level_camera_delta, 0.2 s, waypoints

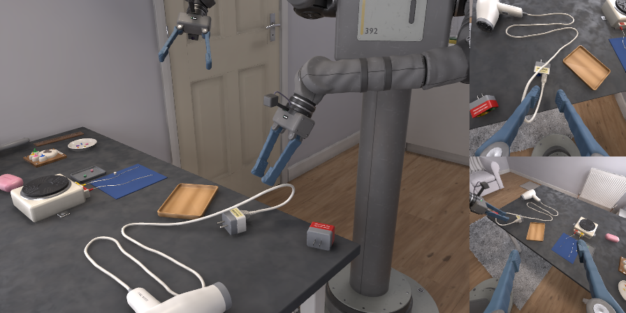R -155 232 1274, -17 63 -75, -98 -19 7, 124. L 49 439 916, -51 83 -23, -42 0 91, 36. Camera 545, -2 39 92, 100 5 0

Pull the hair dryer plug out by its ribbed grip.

R500500500 L478540482500500500500
